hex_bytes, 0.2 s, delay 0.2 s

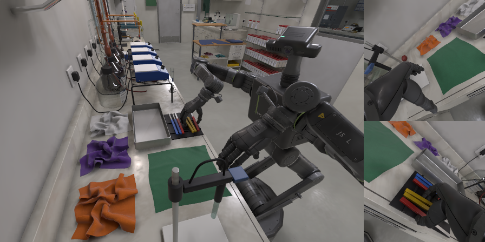R 63 522 732, 0 100 0, -96 0 -27, 53, tips 15 13 124, 21 81 125, 4 81 125, -12 82 122, -27 83 109. L 173 377 348, 0 100 0, 96 0 26, 96, tips 15 12 123, 21 -106 124, 4 -106 125, -13 -107 122, -28 -104 102. Base. Camera 547, 1 57 82, 100 -2 0

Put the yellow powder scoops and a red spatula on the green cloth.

80080080080080080097380081D8008007D88008007D98008007D88008007D5800800800800800800800000800800800800800800800800800800800800800800800800800800
